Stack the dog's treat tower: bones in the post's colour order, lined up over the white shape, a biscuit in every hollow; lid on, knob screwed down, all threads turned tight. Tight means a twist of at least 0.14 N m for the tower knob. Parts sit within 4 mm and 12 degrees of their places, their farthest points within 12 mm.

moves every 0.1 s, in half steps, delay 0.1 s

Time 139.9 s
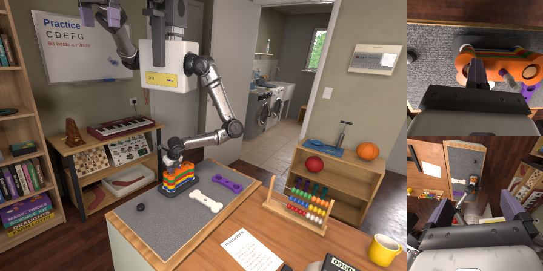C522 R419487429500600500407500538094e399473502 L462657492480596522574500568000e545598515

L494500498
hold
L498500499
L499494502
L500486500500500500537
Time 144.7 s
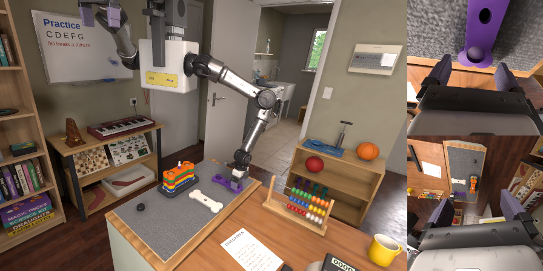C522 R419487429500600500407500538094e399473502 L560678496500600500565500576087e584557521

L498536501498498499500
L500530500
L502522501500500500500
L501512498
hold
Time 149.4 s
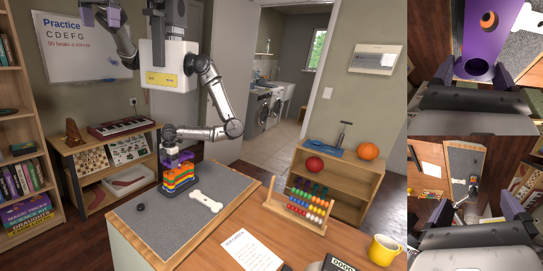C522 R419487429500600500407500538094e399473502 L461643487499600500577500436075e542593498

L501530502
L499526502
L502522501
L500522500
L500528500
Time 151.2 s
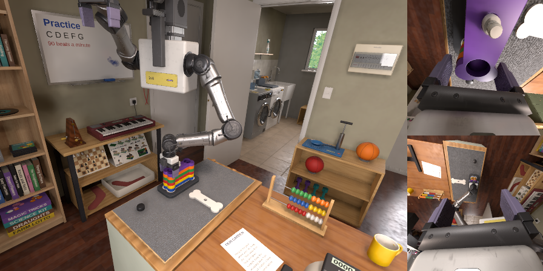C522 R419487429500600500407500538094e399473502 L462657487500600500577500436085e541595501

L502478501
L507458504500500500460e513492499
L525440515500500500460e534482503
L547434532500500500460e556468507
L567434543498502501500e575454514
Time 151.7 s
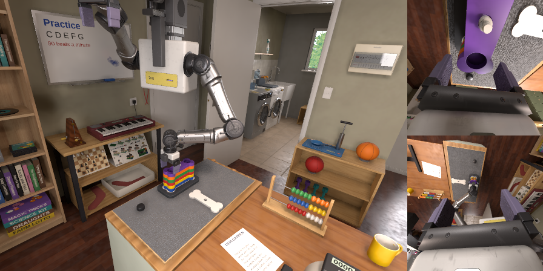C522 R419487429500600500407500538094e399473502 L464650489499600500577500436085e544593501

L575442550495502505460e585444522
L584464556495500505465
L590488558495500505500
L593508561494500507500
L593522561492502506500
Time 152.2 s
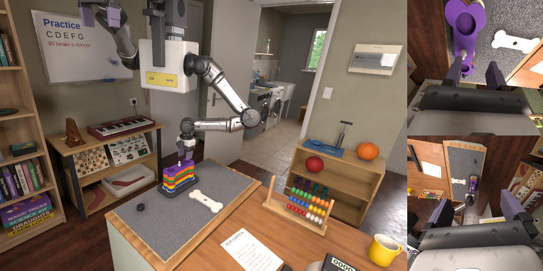C522 R419487429500600500407500538094e399473502 L484638501496600496577500436045e566578506

L591534561492502506500
L589540560494502507500
L589546560495500505500
L588548558493500504500
L588548558492500506500
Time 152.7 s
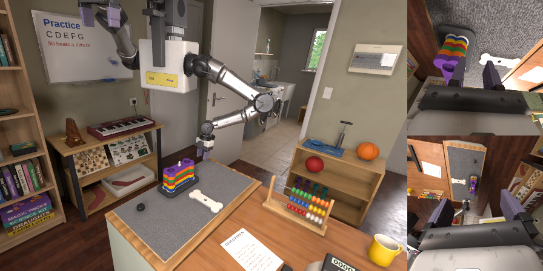C522 R419487429500600500407500538094e399473502 L508646516490599489576500435037e582558514

L590548558492502506500
L588548558492502506500
L586548557494500507500
L588548556492500506500
L586548555492500506500
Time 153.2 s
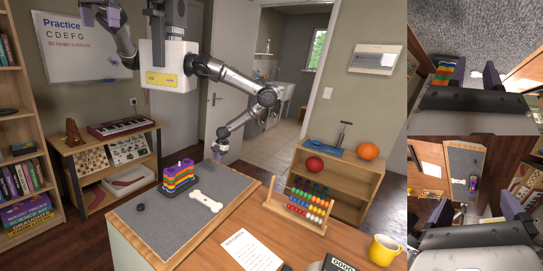C522 R419487429500600500407500538094e399473502 L532659531484597483576501435037e587551521

L583550558492500506500
L585550555493502504500e501512563
L579550553495502503500e497518562
L572548549
L549542532498500501500
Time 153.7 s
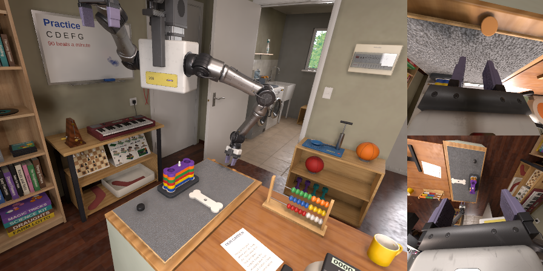C522 R419487429500600500407500538094e400473502 L556674547479595477575500434037e587555537

L530532519
L512518508
hold
hold
hold
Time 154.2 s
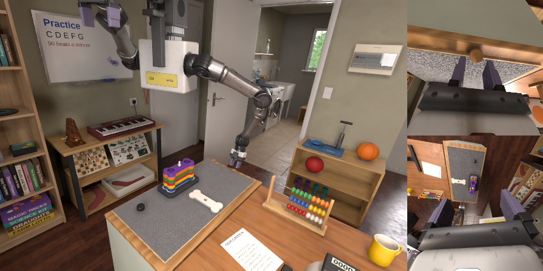C522 R419487429500600500407500538094e400473502 L562679551479595476575500434037e586558541

hold
L502516499505496497500
L502532499505494495500
L500534500
L499524502502500499500
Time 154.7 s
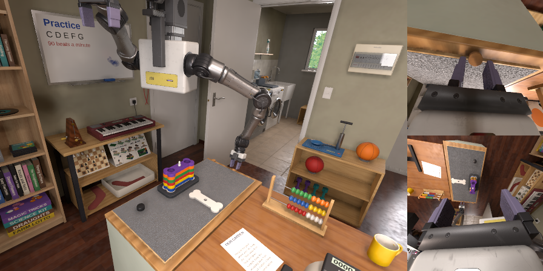C522 R419487429500600500407500538094e400473502 L562682550481596478577500436037e585560541

L502512501
hold
hold
L500500500500500500491
hold
hold
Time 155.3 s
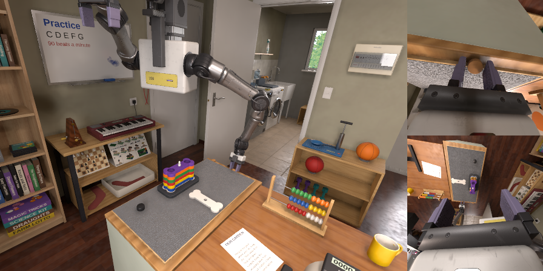C522 R419487429500600500407500538094e400473502 L562686551482596479576500436037e584563543

hold
hold
hold
L500496500
L497480497
L491462493500498500500
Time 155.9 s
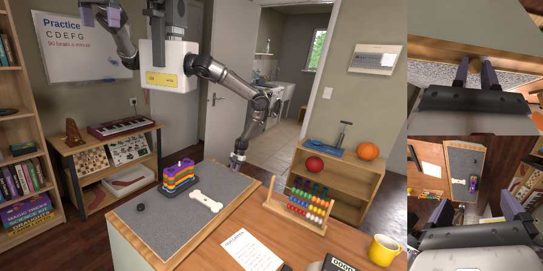C522 R419487429500600500407500538094e400473502 L562686551482596479577500436028e584562542

L471444484502494501500
L447436475504486501500
L429436464508476500500
L421442462512470501500
L416446460514466502500
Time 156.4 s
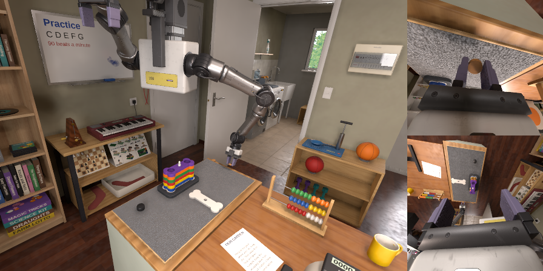C522 R419487429500600500407500538094e400473502 L552672546484597480583502444028e588553534

L416450460514464502500
L416452458513462499500
L416454458513462499500
L414458460513464499500
L412460459511464497500
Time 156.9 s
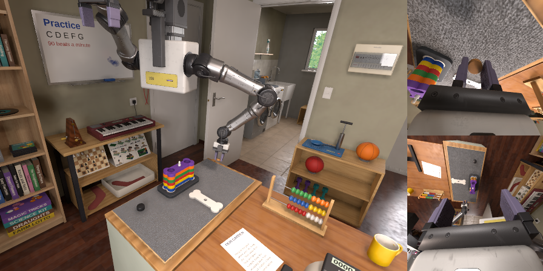C522 R419487429500600500407500538094e400473502 L530658535489599487596507474028e587552525

L410462457511462497500
L410462457511462497500
L410466457509464496500
L410472457509464496500
L406480455509464496500
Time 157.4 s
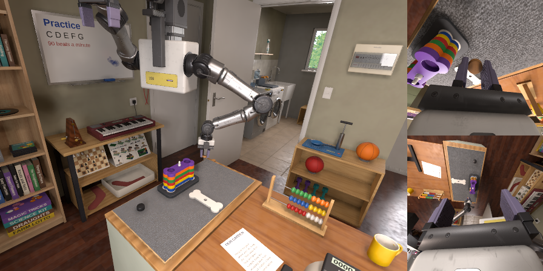C522 R419487429500600500407500538094e400473502 L507648524496600495600505507028e581565524

L409490454507468496500
L421510462505476497500
L443528472503486497500
L471534486
L489532495
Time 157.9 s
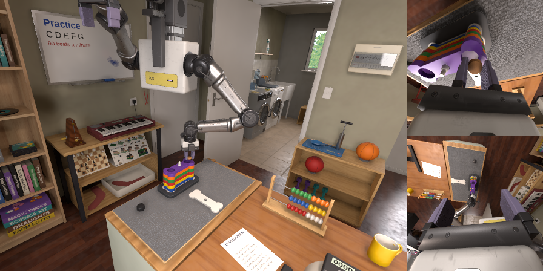C522 R419487429500600500407500538094e400473502 L485649514500600500595500532028e563588526

L501520498
hold
hold
hold
L500500500500500500509
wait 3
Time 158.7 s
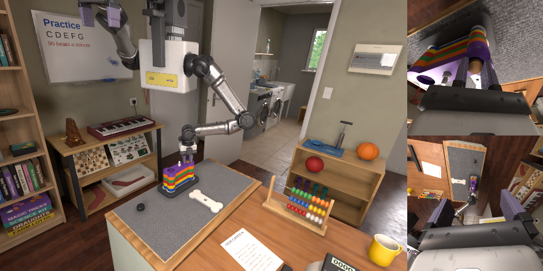C522 R419487429500600500407500538094e400473502 L484653514500600500595500532028e563588526

hold
hold
hold
hold
L508482510
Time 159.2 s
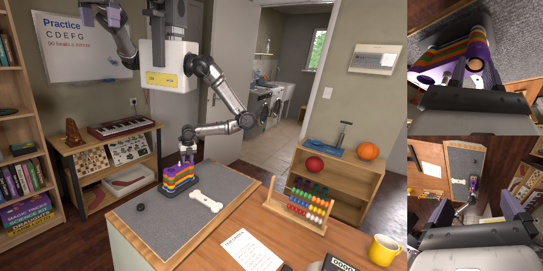C522 R419487429500600500407500538094e400473502 L484653514500600500595500532037e563588526

L516466523500502500500
L531466544500508500500
L541478561500516500500
L551496576500528500500
L553514579500536500500
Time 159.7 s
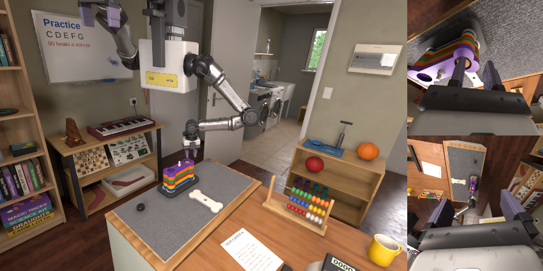C522 R419487429500600500407500538094e400473502 L490646522500600500596500526037e570582527

L552530581500540500500
L550540580500540500500
L548546580500540500500
L547548577500540500500e510486525
L547550577500540500500e507490527
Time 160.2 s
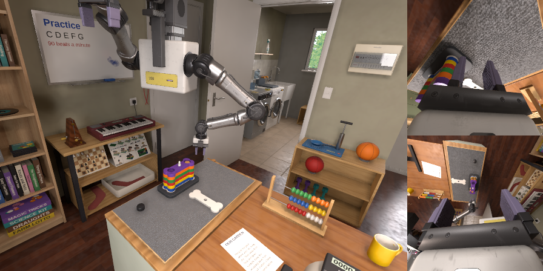C522 R419487429500600500407500538094e400473502 L504654543500600500600500492037e577573531

L547550577500540500500
L547550577500540500500
L548550575500538500500
L549550578502538499500
L547550577502538499500
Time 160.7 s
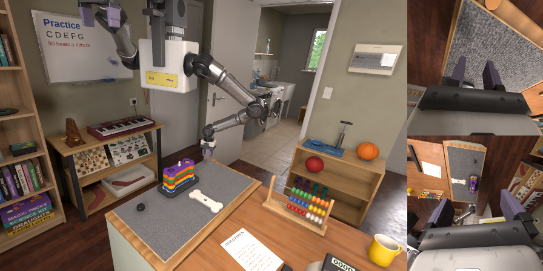C522 R419487429500600500407500538094e399473502 L518669565500600500589500454037e577573539

L546548575500534500500
L543544568500526500500
L535534555500516500500
L523524537
L512512518
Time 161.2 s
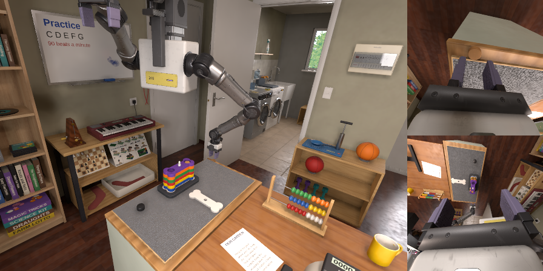C522 R419487429500600500407500538094e399473502 L529679581500600500575500434037e575576546

hold
L500500500
hold
hold
hold
L499516498
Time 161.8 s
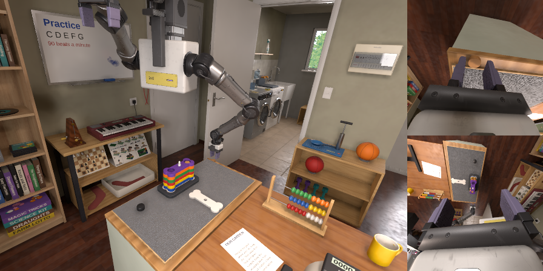C522 R419487429500600500407500538094e399473502 L530681583500600500575500434037e574576547

L497532495
L495534495
L499524498
hold
hold
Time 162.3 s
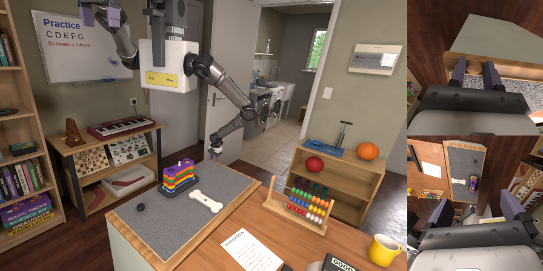C522 R419487429500600500407500538094e399473502 L530687583500600500575500434037e572580548

L500500500
L500500500500500500491
L500500500
hold
hold
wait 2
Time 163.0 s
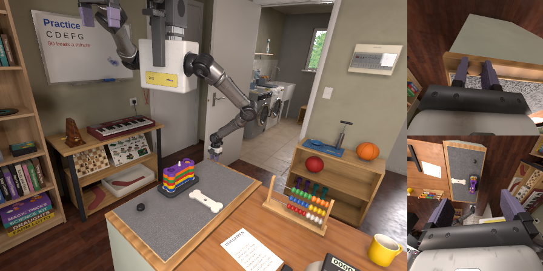C522 R419487429500600500407500538094e399473502 L530687583500600500575500434029e571580548

L500490500
L497472497
L488454482500498500500
L473442461500494500500
L460440441500486500500
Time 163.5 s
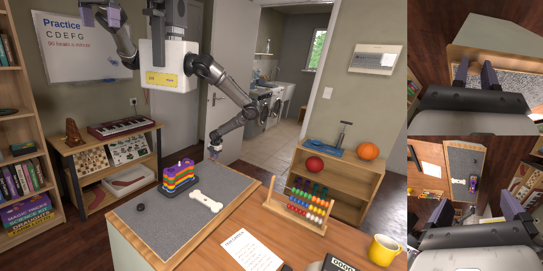C522 R419487429500600500407500538094e399473502 L528680580500600500576500435028e574577546

L451440430500478500500
L448444425500470500500
L445448422500466500500
L443452420500464500500
L441452419500462500500
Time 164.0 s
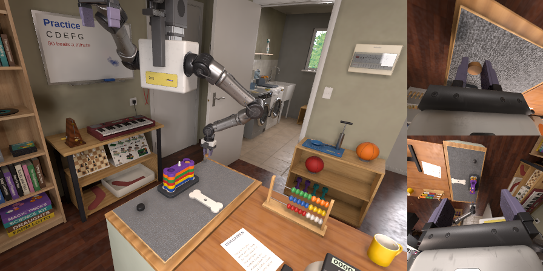C522 R419487429500600500407500538094e399473502 L513664560500600501591500458028e577573536

L444454418500462500500
L444454418500464500500
L444456418500464500500
L442458418498464499500e480526488
L442458418498462499500e474532491
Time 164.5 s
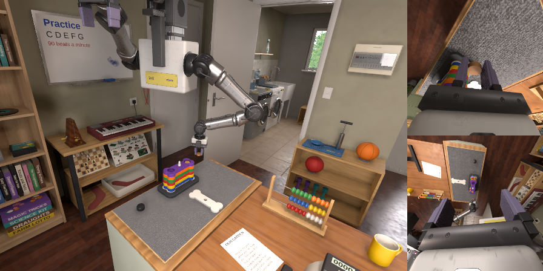C522 R419487429500600500407500538094e399473502 L499653541500600501599500487028e575576532

L441460419499462502500e468536487
L442464416499464502500e462542481
L441466415500464500500e451548480
L439468415500464500500
L439472415500464500500
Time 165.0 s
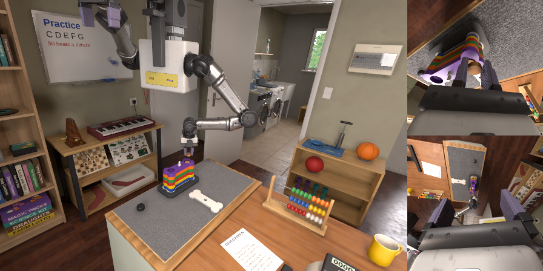C522 R419487429500600500407500538094e399473502 L483643519500600500598500521028e566586528

L441478413500464500500
L439486415500464500500
L443498420500468500500e425546477
L451516430498476499500
L463536446498484499500
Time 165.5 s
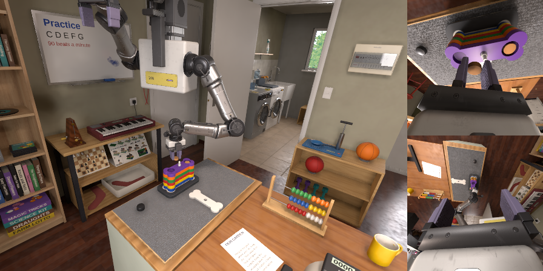C522 R419487429500600500407500538094e399473502 L467640497500600501587500550028e547599521

L475554462500490500500
L487556480500494500500
L495544495
L500526500
hold
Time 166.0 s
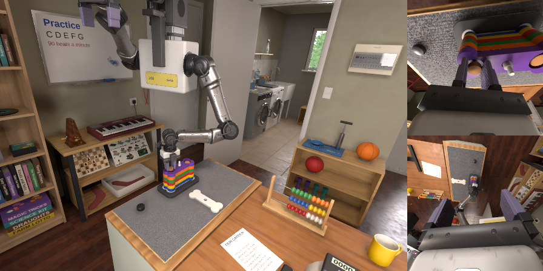C522 R419487429500600500407500538094e400473502 L463652491500600500583500556028e539603519

hold
hold
hold
L500500500500500500509
hold
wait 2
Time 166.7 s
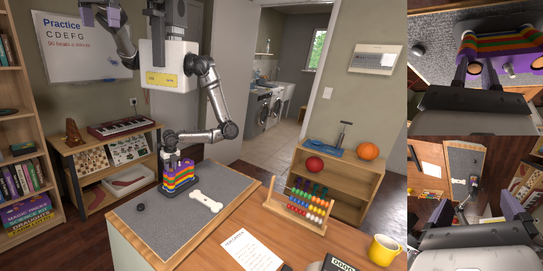C522 R419487429500600500407500538094e400473502 L463652491500600500583500556035e539603519

hold
hold
L504484499
L514470495
L538468483500498500500
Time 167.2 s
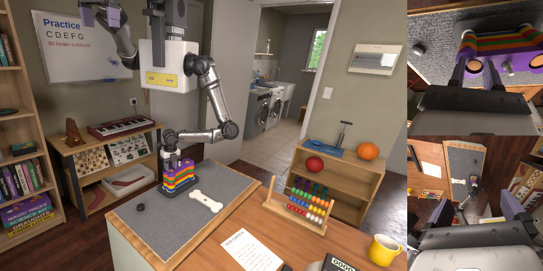C522 R419487429500600500407500538094e400473502 L463650491500600500583500556037e539603519

L563476474500494500525e552470500
L584488465500490500500e565460504
L593496464500488500500e572454503
L599504459500488500500e572450501
L598508461500486500500
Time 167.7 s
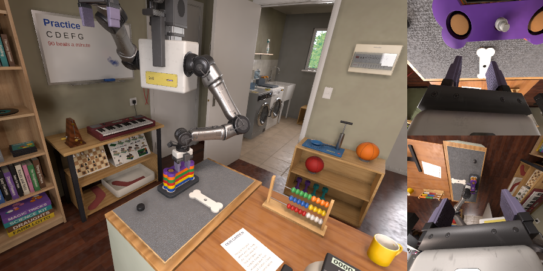C522 R419487429500600500407500538094e399473502 L485647481500600500578500562059e557591519

L594520462500486500500
L587530464500488500500
L575544469500488500500
L563556476500488500500
L549570480500488500500e494510515
